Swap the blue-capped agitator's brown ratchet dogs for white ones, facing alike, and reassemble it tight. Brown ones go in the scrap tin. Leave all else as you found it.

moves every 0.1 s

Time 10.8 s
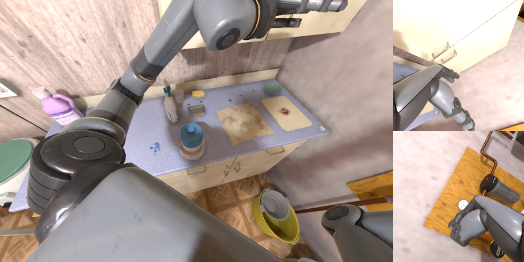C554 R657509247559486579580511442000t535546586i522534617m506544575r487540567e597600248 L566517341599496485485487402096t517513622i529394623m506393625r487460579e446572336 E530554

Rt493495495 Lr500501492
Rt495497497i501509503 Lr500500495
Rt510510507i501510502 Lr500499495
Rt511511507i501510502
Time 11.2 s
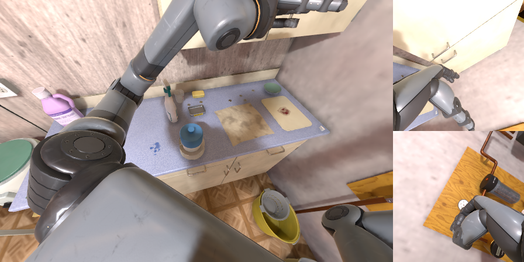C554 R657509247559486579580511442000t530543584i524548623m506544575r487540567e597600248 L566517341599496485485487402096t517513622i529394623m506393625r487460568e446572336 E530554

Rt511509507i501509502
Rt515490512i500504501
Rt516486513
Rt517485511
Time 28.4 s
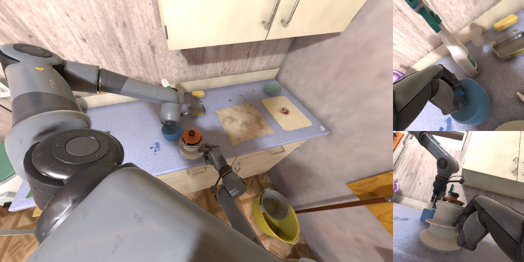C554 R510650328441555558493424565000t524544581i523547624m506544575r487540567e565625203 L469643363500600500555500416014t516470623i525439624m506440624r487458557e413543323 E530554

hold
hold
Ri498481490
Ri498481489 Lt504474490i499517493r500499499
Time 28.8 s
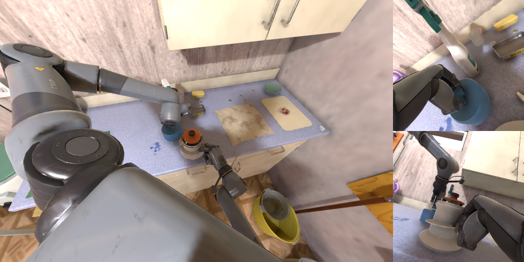C554 R510650328441555558493424564000t524544580i523547624m506544575r487540567e565625203 L469643363500600500555500416014t516470623i525439624m506440624r487458557e413543323 E530554

L500502501
Ri498481490 L500503501
Ri498481490 L500504501
L500504501
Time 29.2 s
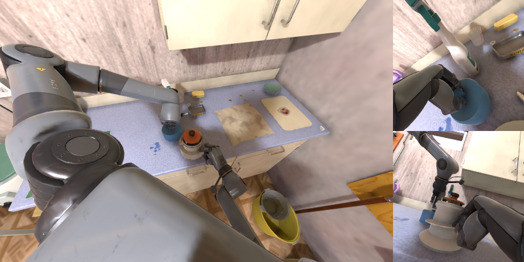C554 R510650328441555559493424564000t524544580i523547624m506544575r487540567e565625203 L469644363500600500555500416014t516470623i525439624m506440624r486457556e413544323 E530554

L500504501
Ri499482491 L500504501
L500504501
L500504500
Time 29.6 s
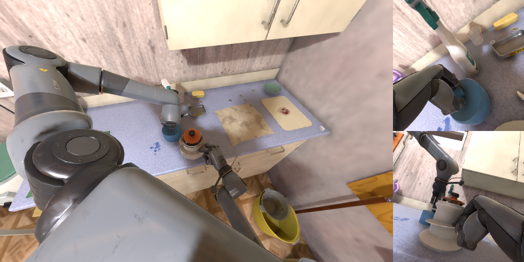C554 R510650328441555558493424564000t524544581i523547624m506544575r487540567e565625203 L469645364500600500555500416014t517471623i525440624m506441624r486457556e414545324 E530554

R500500501500500500500 L500500501
hold
R500502501
Ri499484491 Lm500512495
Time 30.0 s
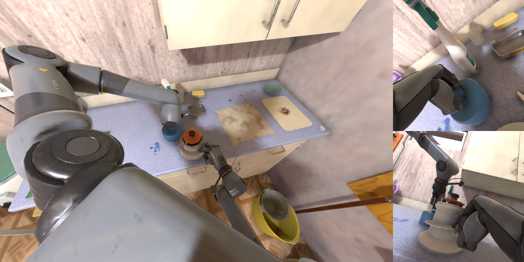C554 R509649327440555559493424564000t523542581i523543622m506544575r487540567e565625202 L469645363500600500555500416014t517471623i525440624m506441624r486457556e414544323 E530554

hold
Ri499486492
Ri499488493
hold
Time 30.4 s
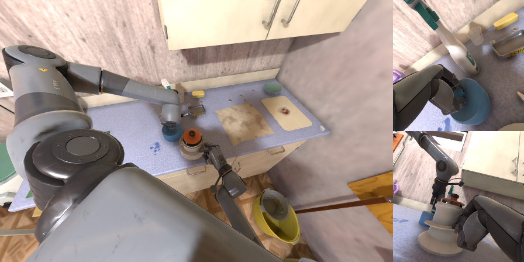C554 R509649328440555559493424564000t523543581i523541621m506544575r487540567e565625202 L469645363500600500555500416014t517471623i525440624m506441624r486457556e414544323 E530554

Ri499489494 L500501499
Ri499490495
Ri499491495
Ri499492496
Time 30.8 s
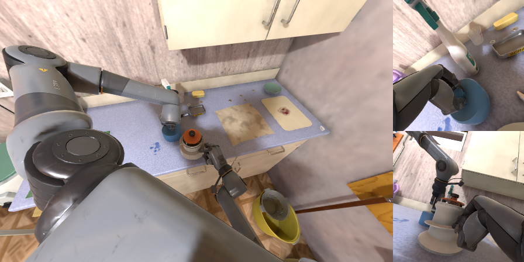C554 R509649328440555559493424564000t523543581i523542622m506544575r487540567e565625203 L469645363500600500555500416014t517471623i525440624m506441624r486457556e414544323 E530554

Ri499492496
Ri499493497 L500501501500501499500t502486496i499508497m500506497
Ri499493497 Lt500499500i500501500m500501500
L500501500500501500500t500501500i500499500m500499500
Ri499493497 L500501500500502500500t500501500i500499500m500498500
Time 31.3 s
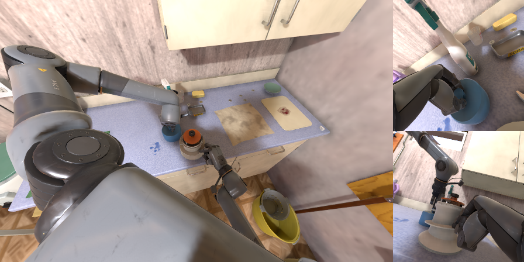C554 R509649327440555559493424564000t523542581i523543622m506544575r487540567e565625203 L469646363500600500554500416018t517473623i525438624m506440624r486457556e413544323 E530554

Ri500494497 Lt500501500i500498500m500498500
Ri500495498 L500500501500501500500t500502500i500498500m500497500
Ri500494497 L500494501500501500500t500508500i501490500m500487500r500502504
L500483501t500512500i502483500m500480500r500503506
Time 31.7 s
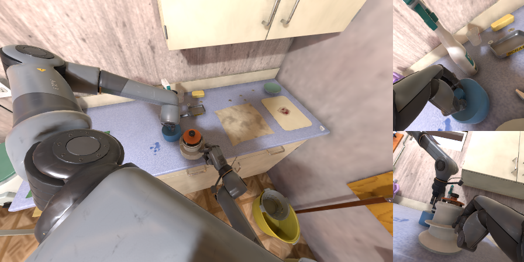C554 R509649327440555558493424564000t523542581i523544622m506544575r487540567e565625202 L469645363500600500552500415022t517475623i525436624m506437624r486457556e413544322 E530554

Ri500495498 L505472498499505500500t500509500i501486500m500485500r500502507
Ri500498499 L514465493499515500500i501493500m500494500r500501506
L524465488500527499500r500500505
Ri500496498 L532471483500538499500i500501500
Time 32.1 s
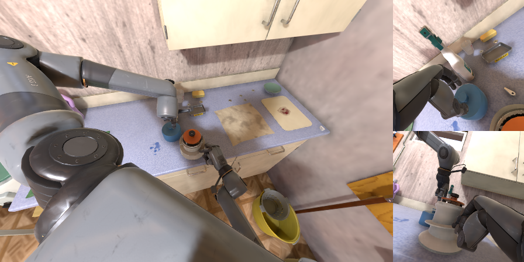C554 R509649327440555558493424564000t523542581i523544623m506544575r487540567e565625202 L475631360500600500532500405047t517485623i526421625m506421624r487460565e408536316 E530554

Ri500496498 L537476480499544500500
Ri500497499 L538477479499546500500
L537478480499544499500
L536478481500542498500
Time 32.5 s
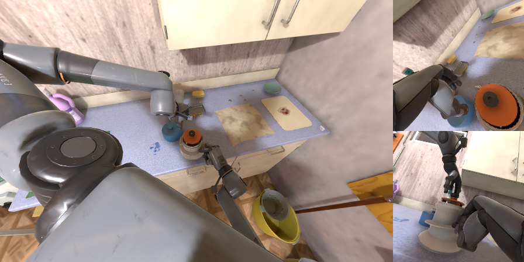C554 R509649327440555558493424564000t523542581i523544623m506544575r487540567e565625202 L490621351499600499467499406047t517485623i526422625m506421624r487460566e404531310 E530554

Ri500498499 L531481484500536498500
Ri500499499 L522487489500526499500
L513493495499516499500
L506497499499507499500
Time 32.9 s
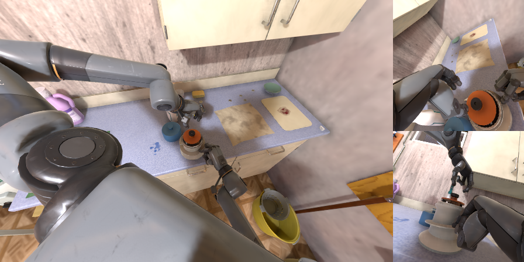C554 R509649327440555558493424564000t523542581i523545623m506544575r487540567e565625202 L500614346499600500432500427047t517485623i526422625m506421624r487460566e404530309 E530554

hold
Ri500499500
hold
Ri500500499
Ri500501500
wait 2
Ri500501500
Ri500502500
L499501500
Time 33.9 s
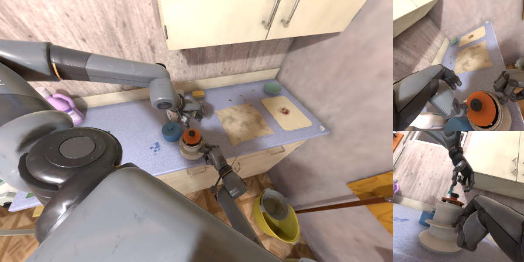C554 R509649327440555558493424564000t523543581i523545623m506544575r487540567e565625202 L500614345500600500431500428047t517485623i526422625m506421624r487460566e404530309 E530554

hold
Ri500503500 L500501500
hold
Ri500503501
L500501499
R500503502i500504501 L499505491
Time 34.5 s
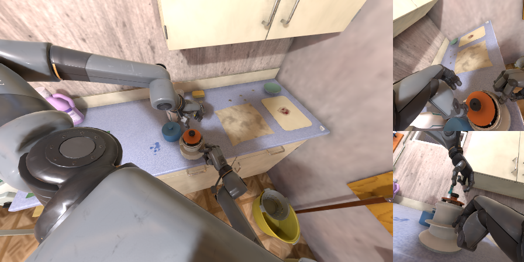C554 R509649327440555558493424564000t523543581i523546623m506544575r487540567e565625202 L500614345500600500431500428047t517485623i526422625m506421624r487460566e404530309 E530554

R500504501 L498510483
R500505501i500504501 L498515482
R500506501i500504501 L498519488
R500507501i500504501 L499520495
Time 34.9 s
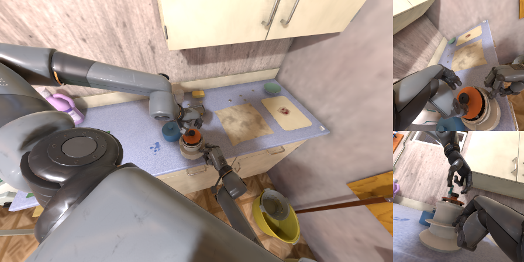C554 R510650327440555559493424564000t524543581i524548624m506544575r487540567e565625203 L500620339500600500431500428047t517485623i526422625m506421624r487460566e404531310 E530554

R500507502i500503500 L500518500
R500507502i500502500 L500512501
Ri500502500
Ri500502500
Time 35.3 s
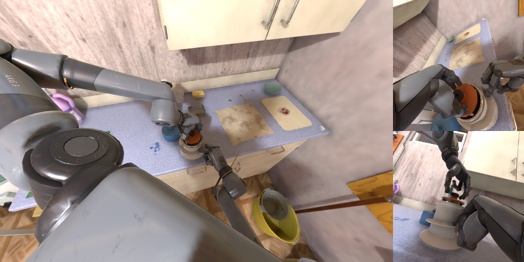C554 R510650327440554559493423564000t524544581i524550625m506544575r487540567e565625203 L500625338500600500431500428047t517485623i526422625m506421624r487460566e405533312 E530554

Ri500502500
Ri500501500
hold
L500500503
hold
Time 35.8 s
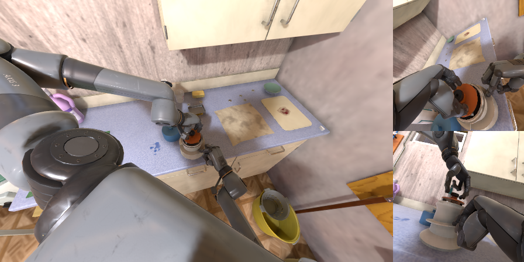C554 R510650327440554559493423564000t524544581i524550625m506544575r487540567e565625203 L500625338500600500431500428047t517485623i526422625m506421624r487460566e405533312 E530554

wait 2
L499501502t500495500i500505500m500504500
hold
Li500505500m500504500
Lt500496500i500505500m500504500
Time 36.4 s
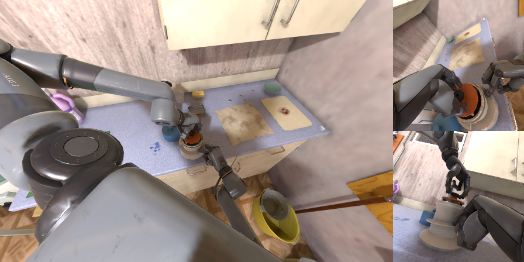C554 R510650327440554559493423564000t524544581i524550625m506544575r487540567e565625203 L500625338500600500431500428039t517481623i526427625m506425624r487460566e405533312 E530554

Li500505500m500504500
Ri500500499 Lt500497500i500505500m500504500
Ri500500499 Lt500497500i500505500m500504500
Lt500497500i500505500m500504500
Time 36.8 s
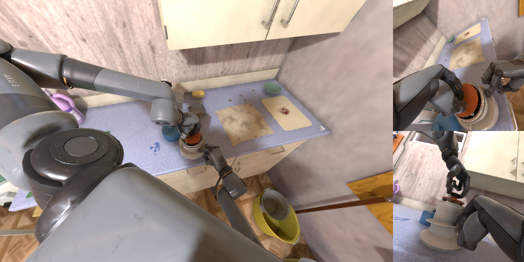C554 R510650327440554559493423564000t524544581i524550625m506544575r487540567e565625203 L500625338500600500431500428030t517478623i525432625m506430624r487460566e405533312 E530554

Lt500497500i500505500m500504500
Lt500497500i500505500m500499500
Lt500497500i500505500
Lt500497501i500499500
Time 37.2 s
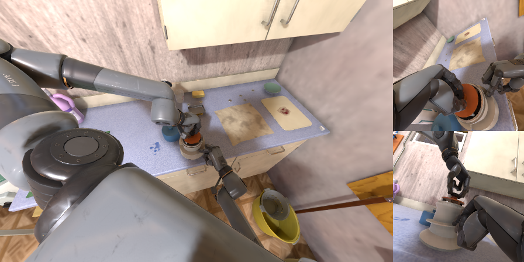C554 R510650327440554559493423564000t524544581i524550625m506544575r487540567e565625203 L500625338500600500431500428024t517474623i525437625m506430624r487460566e405533312 E530554

Lt500496500i500499499
Lt500499500
Lt501494498i499507498m500504499r500500499
Lt501489497i499511498m500506498r500500497
L500500502500497500500i499510498m500506498
L500500502500493500500t501486496i499510498m500506498r500500497
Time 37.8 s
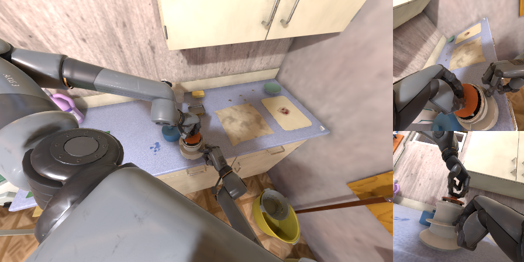C554 R510650327440554559493423564000t524544581i524550625m506544575r487540567e565625203 L500625338500600500432500427021t517472623i525438625m506431624r487459564e405533312 E530554

L500501501500488501500t502483495i499510497m500507498r500500497
L499501501500484501500t502482495i499510497m500508498
L499501502500480500500t503481494i499512496m500510497r500500497e509503512
L499501502500476500500t503479493i499513495m500511496r500500497
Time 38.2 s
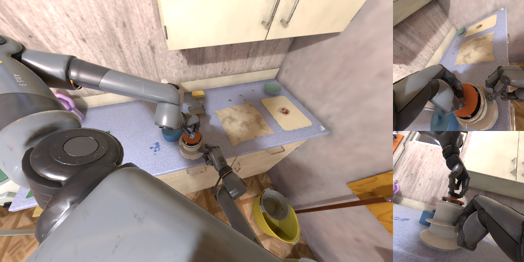C554 R510650327440554559493423564000t524544581i524550625m506544575r487540567e565625203 L500625338500600500451500413019t516471623i525438625m506431624r487459561e408535316 E530554

Ri500500499 L498501502500472501500t503476492i499515495m500513496
Ri500500499 L498501501499468501500t503475491r500499498
Ri500499499 L499501501500474501500m500513495r500499498
Ri500499499 L499501500500487501500
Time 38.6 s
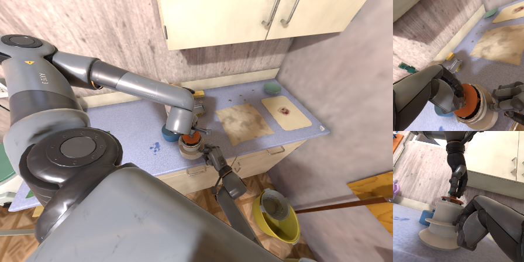C554 R509650327440554559493423564000t524544581i524551625m506544575r487540567e565625202 L500625339500600500487500401018t517470623i525439625m506431624r487459558e415540324 E530554

Ri500499499 Lr500499499
Ri500498499
hold
hold
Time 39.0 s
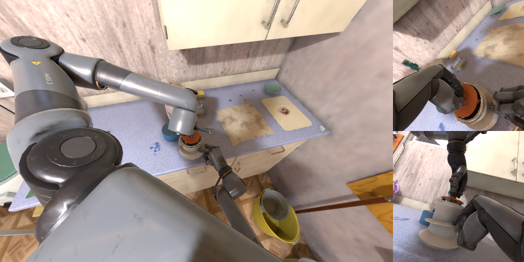C554 R509650327440554559493423564000t524544581i524551625m506544575r487540567e565625202 L500625339500600501494501400018t517470623i525440625m506431624r487458557e416541325 E530554

hold
Ri500497498 L499501499499476500500
L498501500499451500500e541522529
L500502500499442501500
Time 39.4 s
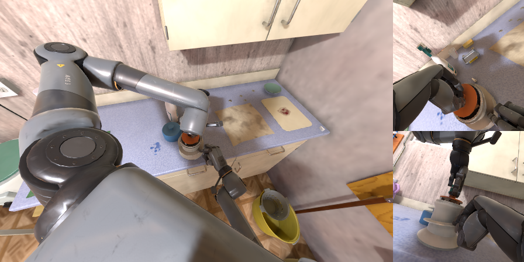C554 R510651327440555559493423564000t524544581i524551625m506544575r487540567e565626202 L499626339501600500539500408018t516470623i525440625m506431624r487458557e425546331 E530554

Ri500496498 L501502499499442501500e543523521
L501501498499441501500e542506517
Re499501500 L501502498499441501500e539487513
Ri500496498 L501502498499441500500e532478508
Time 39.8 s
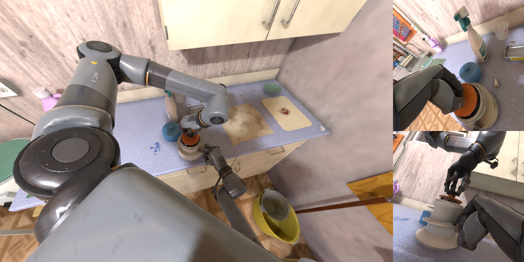C554 R510650327440554559493423564000t524544581i524550625m506544575r487540567e565625203 L499625339500600501596500471017t515469623i525440625m506431624r487458557e442548338 E530554

L502502499499441500500e518488504
L502503499499441500500
Ri500497498 L502504499499441499500
Ri500497498 L502504499500441498500t505476491m500515495
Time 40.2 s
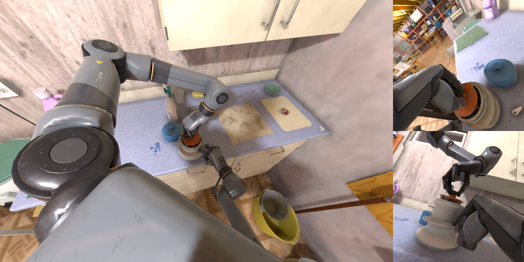C554 R510651327440554559493423564000t524544581i524550625m506544575r487540567e565625203 L498625339499600501589501546018t516469623i525440625m506431624r487458557e444547339 E530554

L503505499500441498500
L504505500499440499500
L504505500499440499500
L503505500500441499500
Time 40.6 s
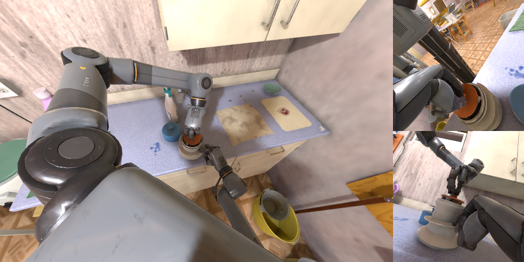C554 R510651327440554559493423564000t524544581i524550625m506544575r487540567e565625203 L499625338498600500511500599017t518470623i525440624m506432624r487458557e432550335 E530554

L503505501501441498500
L504505502501440498500
Ri500497498 L504504502500440499500
Ri500497498 L504504503500440499500t501474490m500511495
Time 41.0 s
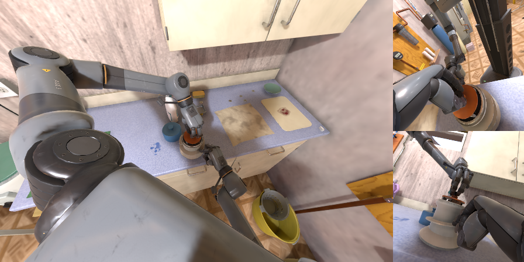C554 R510651327440554559493423564000t524544581i524550625m506544575r487540567e565625203 L499625338498600500430499572016t519471623i525442624m506434624r487458557e416545325 E530554

L504503503501441499500
L503502502501447499500
L503501502501453499500
Ri500496498 L503501502501462498500
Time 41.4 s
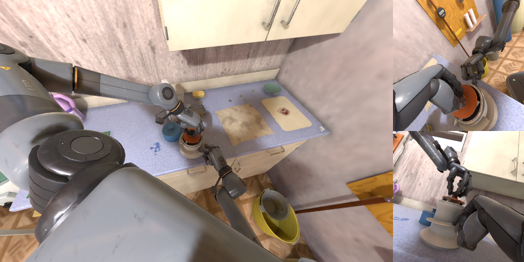C554 R510651328440554559493423564000t524544581i524551625m506544575r487540567e565625203 L499626338498600500400498505016t517470623i524443624m506433623r487458557e406537313 E530554

R501506500i500496498 L503500502501479498500i499509496m500511496
Ri500495498
hold
hold
hold
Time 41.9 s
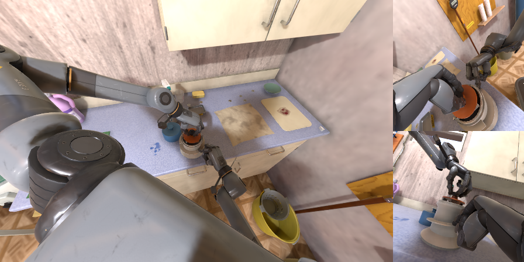C554 R510651327440554559493423564000t524544581i524551625m506544575r487540567e564625203 L500626338500600500400500493016t517470623i524443624m506433623r487458557e404536311 E530554

Lt501484495i500506498m500507498
Ri500495497 L501500502500501500500t500497500i500501500m500501500
L501500502500502500500t500501500i500499500m500499500
Ri500494497 L501501501501503500500t500501500i500499500m500499500
L501501501501508500500t500500499i500498500m500498500
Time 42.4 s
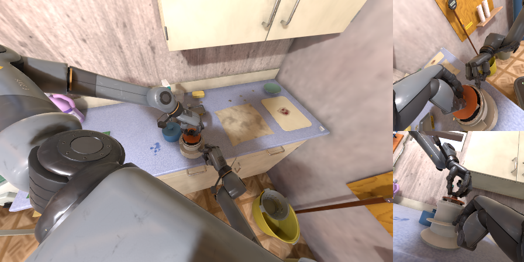C554 R510651327440554559493423564000t524544581i524551625m506544575r487540567e564625203 L500626338499600500400499496020t516474624i525442624m506432624r487458557e404536311 E530554

L501500501500515500500t501501499i500497500m500497500
L501500501500531500500t501506499i501488500m500492500r500501503
L501500501500546500500t500511500i502484501m500488501r500501505
Ri499493497 L501500502500554499500t499512501i501485501m500491501r500502506e524519528
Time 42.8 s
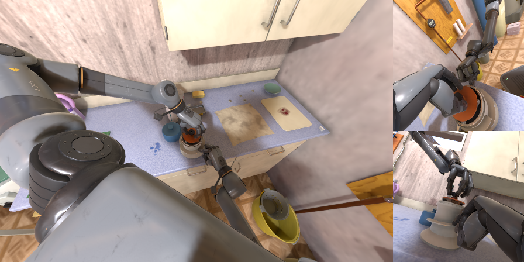C554 R510651328440554559493423564000t524544581i524551625m506544575r487540567e564625203 L500626338499600501408499539035t518479623i526431624m506425624r487459559e408541317 E530554

L500500502499556499500m500497500r500501506
L500500501499556500500t500502500m500502500r500501505
L500500500500556501500t500498500m500502500
L500500501501555501500
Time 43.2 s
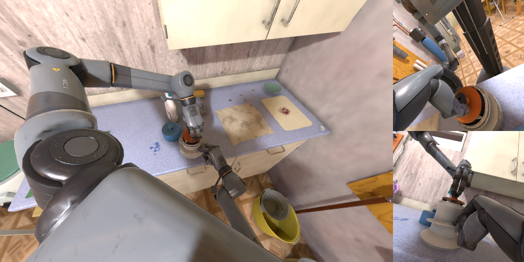C554 R509650327440554559493423564000t524544581i524550625m506544575r487540567e565625202 L499625338501600500467500595047t517486623i526423625m506422624r487460566e421547329 E530554

L500500501500555500500e538506522
Re500499500 L501501501500556500500t500498500
L500501501501556501500
L500501501501556501500
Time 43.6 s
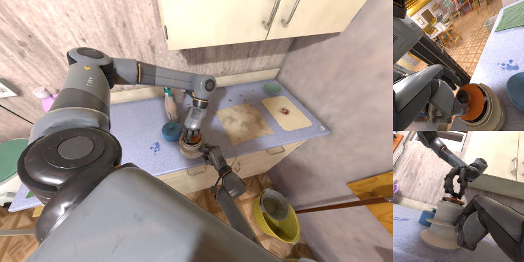C554 R509650327440554559493423564000t524544581i524550625m506544575r487540567e564625203 L499625338501600500548499588045t517484624i526423625m506422624r487460566e436550336 E530554

Ri499493497 L500499502500556501500e525493509
L500500502500556501500
L500500502501556500500
L500501501501556500500
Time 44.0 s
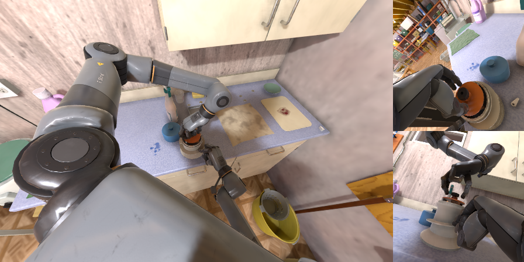C554 R509651327440554559493423564000t524544581i524550625m506544575r487540567e564625203 L499626338501600499594500534045t517484624i526423625m506422624r487460566e444548339 E530554

L500500501501555500500
L501500501500556500500e496481498
L501500501500555499500
L501500501500555499500
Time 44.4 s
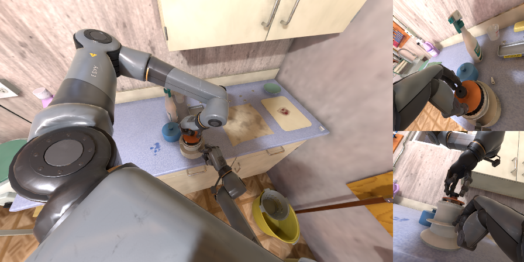C554 R509651328440554559493423564000t524544581i524550625m506544575r487540567e564625203 L499626338500600500588500452045t517484624i526423625m506422624r487460566e442541338 E530554

L500500500500555500500
L500500500500555500500
L500500500500555499500
L500500499500555499500
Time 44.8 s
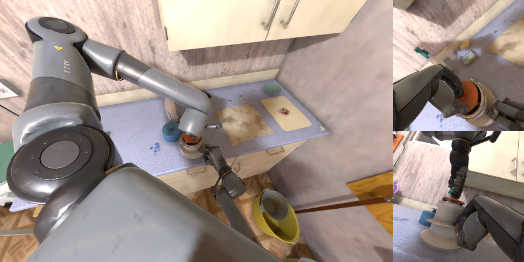C554 R509651328440554559493423564000t524544581i524550625m506544575r487540567e564625203 L500626339500600500513500401045t517484624i526423625m506422624r487460566e427534330 E530554

L500499499500554499500
L500499500500549499500
L500500501499545499500
Ri500494497 L501500502499535499500
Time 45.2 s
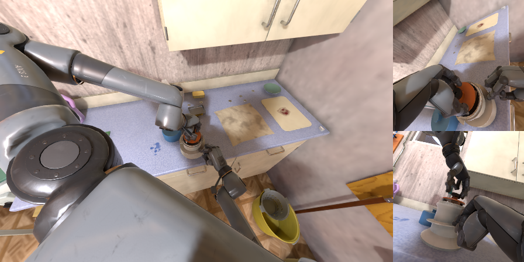C554 R510651328440554559493423564000t524544581i524550625m506544575r487540567e564625203 L500626338499600500442499419045t517484624i526423625m506422625r487460566e409531315 E530554

L501500503500517499500
L500500502500504499500
hold
hold
